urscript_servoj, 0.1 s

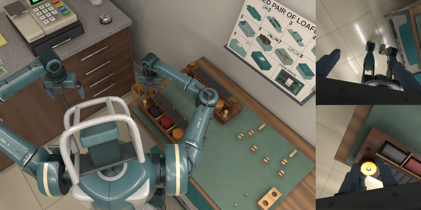R joints 93 27 -86 82 -88 96 -117, 523 -121 155, 0 0 -100, -15 -99 0, 38. L joints 149 48 -117 109 131 -98 54, 356 216 344, 0 0 -100, 0 -100 0, 110. Torso joints 390. Base. Camera -295 -151 1254, 55 0 -83, -1 -100 0
servoj([1.6244, 0.4757, -1.4978, 1.4300, -1.5396, 1.6720, -2.0344]) # right
rq_move(167) # right
servoj([2.5968, 0.8399, -2.0337, 1.8991, 2.2859, -1.7069, 0.9506]) # left
rq_move(0) # left
set_torso([0.390])
set_base([0.000, 0.000, 0.0000])

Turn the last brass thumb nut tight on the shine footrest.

servoj([1.6183, 0.4769, -1.4885, 1.4308, -1.5445, 1.6765, -2.5148]) # right
rq_move(255) # right
